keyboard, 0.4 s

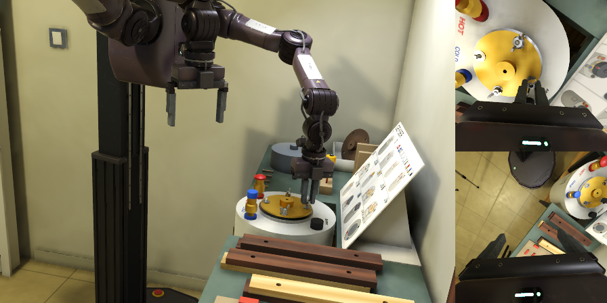R -54 272 1044, 0 100 -1, 88 1 48, 110. L 266 542 1245, 0 100 0, 98 0 19, 15. Base. Camera 1430, 2 31 95, 100 -6 0

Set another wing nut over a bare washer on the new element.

L> f7 w1 x14
